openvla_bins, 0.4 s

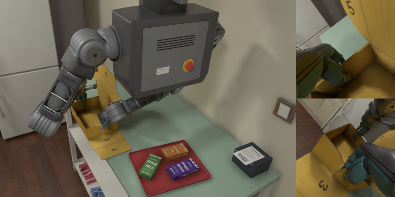R -207 144 1289, 3 69 72, -64 -54 54, 0, tips 10 40 123, 21 52 126, 5 52 124, -13 50 123. L -357 38 1456, 5 84 54, 35 49 -80, 3, tips 16 -39 124, 22 -58 125, 4 -55 125, -13 -52 122. Base. Camera 865, 5 -84 -53

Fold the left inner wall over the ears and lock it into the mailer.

128 128 128 128 128 128 0 128 128 128 128 128 128 128 128 128 128 128 128 128 132 130 147 124 134 0 128 128 128 128 128 128 128 128 128 128 128 128 128 128 128
